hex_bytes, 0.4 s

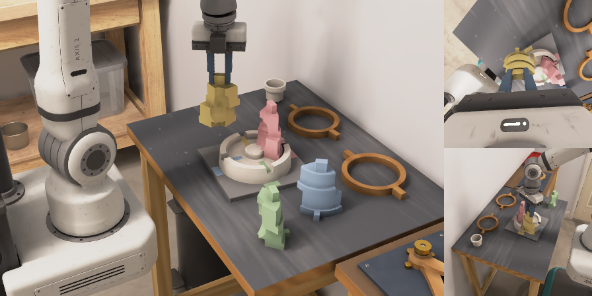R -12 646 1262, 0 100 1, 100 0 -8, 23. Camera 832, -1 55 84, 100 1 0

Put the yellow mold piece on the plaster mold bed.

703A488518087E8370FDF
